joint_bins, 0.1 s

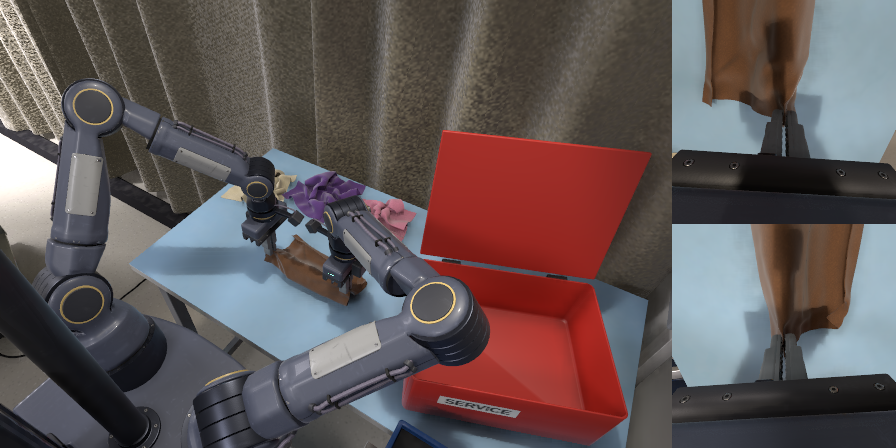R joints 33 48 63 107 -64 75 -33, 437 -157 76, 1 0 -100, 100 1 1, 3. L joints -7 39 22 103 -40 56 -36, 433 59 75, 0 0 -100, -100 -1 0, 4. Torso joints 515. Base. Camera -55 -451 868, 58 38 -72, 55 -84 0

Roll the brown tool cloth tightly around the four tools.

128 128 128 128 128 128 128 5 128 129 128 127 128 129 127 4 128 128 128 128
